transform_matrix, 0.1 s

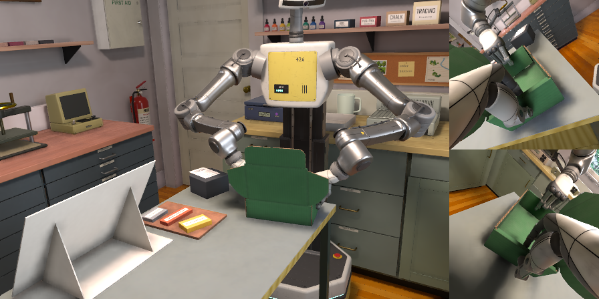R 604 -3 50, 2 1 -100, -6 100 1, 10, tips 17 33 121, 18 71 123, 7 47 76, -11 44 68. L 591 207 46, 1 -14 -99, -4 99 -14, 0, tips 16 -35 133, 18 -53 134, 7 -49 68, -11 -47 60. Base. Camera 1818 476 637, -86 -42 -30, -42 91 -5
right matrix: -0.998 -0.061 0.024 0.604 -0.061 0.998 0.014 -0.003 -0.025 0.013 -1.000 0.050; gripper: 0.010; thumb: 0.017 0.033 0.121; index: 0.018 0.071 0.123; middle: 0.007 0.047 0.076; ring: -0.011 0.044 0.068
left matrix: -0.999 -0.040 0.008 0.591 -0.041 0.989 -0.139 0.207 -0.003 -0.139 -0.990 0.046; gripper: 0.000; thumb: 0.016 -0.035 0.133; index: 0.018 -0.053 0.134; middle: 0.007 -0.049 0.068; ring: -0.011 -0.047 0.060
base: 0.000 0.000 0.000

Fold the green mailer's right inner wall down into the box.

right matrix: -0.998 -0.061 0.021 0.606 -0.061 0.998 -0.011 -0.004 -0.020 -0.013 -1.000 0.048; gripper: 0.008; thumb: 0.016 0.033 0.121; index: 0.018 0.068 0.123; middle: 0.007 0.047 0.078; ring: -0.011 0.044 0.069
left matrix: -0.999 -0.039 0.002 0.589 -0.039 0.989 -0.143 0.206 0.004 -0.143 -0.990 0.038; thumb: 0.021 -0.076 0.113; index: 0.027 -0.016 0.109; middle: 0.007 -0.048 0.068; ring: -0.011 -0.046 0.060
